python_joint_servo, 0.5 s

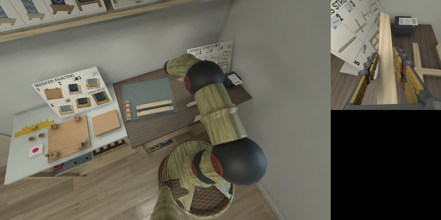R joints -2 0 70 62 108 -57 122, 663 -200 222, 25 -79 -56, -95 -31 1, 35. Torso joints 259. Base. Camera 41 177 912, 46 -11 -88, -22 -98 0
arm.servo_j([-0.032, 0.007, 1.226, 1.082, 1.877, -0.994, 2.137])
arm.gripper.move(0.035)
torso.move(0.259)
base.move(0.000, 0.000, 0.000)

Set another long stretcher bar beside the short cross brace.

arm.servo_j([0.003, 0.347, 1.219, 0.872, 1.862, -1.026, 2.305])
arm.gripper.move(0.025)
